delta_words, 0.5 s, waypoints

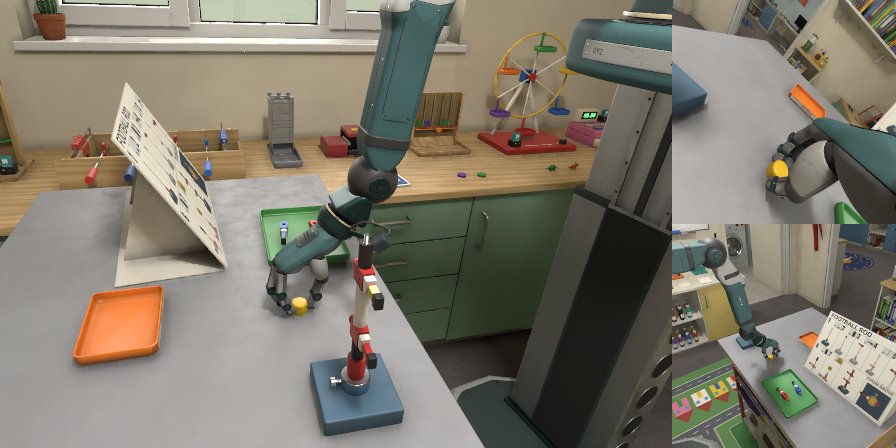R -42 466 593, 0 100 0, -97 0 -22, 18, tips 15 29 124, 25 61 126, 7 63 125. Base. Camera 1282, 2 47 88, 100 -4 0

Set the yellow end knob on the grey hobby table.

R right 0 open 13t500492500i500510500m500509500
